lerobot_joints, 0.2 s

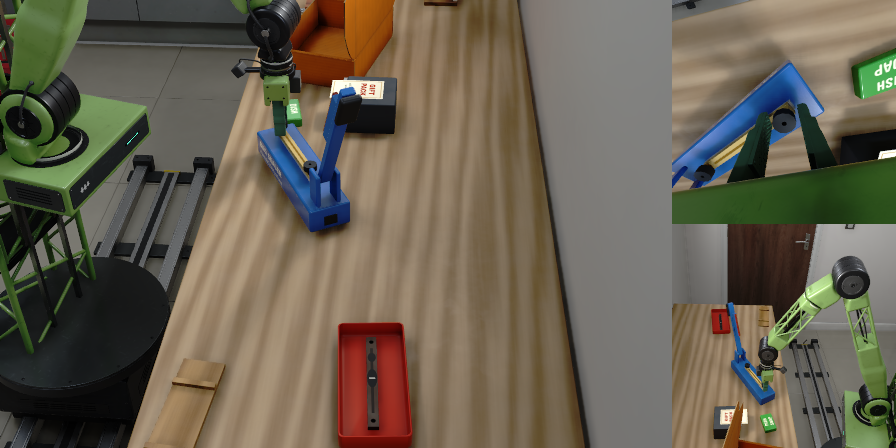R joints -7 20 130 0 29 167, 605 64 74, 0 0 -100, -32 95 0, 35. Torso joints 541. Base. Camera 1272 -1378 1088, -28 73 -62, 94 35 -2
{"j1.pos": -6.6, "j2.pos": 20.1, "j3.pos": 130.4, "j4.pos": 0.4, "j5.pos": 29.3, "j6.pos": 167.4, "grip.pos": 33, "t1.pos": 540.6, "forward.pos": 0.0, "left.pos": 0.0, "turn_left.pos": 0.0}

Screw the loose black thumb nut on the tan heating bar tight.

{"j1.pos": -6.7, "j2.pos": 20.1, "j3.pos": 130.3, "j4.pos": 0.5, "j5.pos": 29.5, "j6.pos": 154.6, "grip.pos": 33, "t1.pos": 540.7, "forward.pos": 0.1, "left.pos": -0.2, "turn_left.pos": 0.0}
